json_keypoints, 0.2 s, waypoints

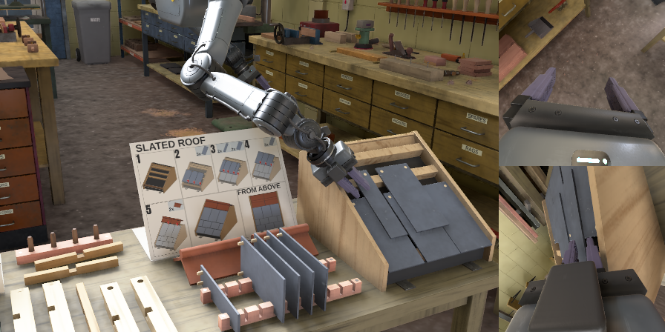R 148 -732 171, 71 -14 -69, -59 40 -70, 20. L 428 381 140, 55 -38 -74, -75 -61 -25, 94. Base. Camera -598 -1732 671, 39 85 -35, 91 -41 1
{"right": {"points": [62.0, -715.4, 253.1, 159.7, -739.7, 184.8, 135.8, -723.7, 156.8]}, "left": {"points": [361.7, 426.2, 229.0, 384.8, 346.1, 125.5, 470.8, 415.3, 153.9]}, "base": [0.0, 0.0, 0.000]}

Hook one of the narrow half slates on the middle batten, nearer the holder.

{"right": {"points": [64.1, -717.0, 257.0, 157.4, -737.1, 182.1, 134.4, -723.6, 158.3]}, "left": {"points": [361.7, 427.6, 229.4, 384.8, 347.6, 125.9, 470.8, 416.8, 154.3]}, "base": [-0.1, 0.1, 0.000]}
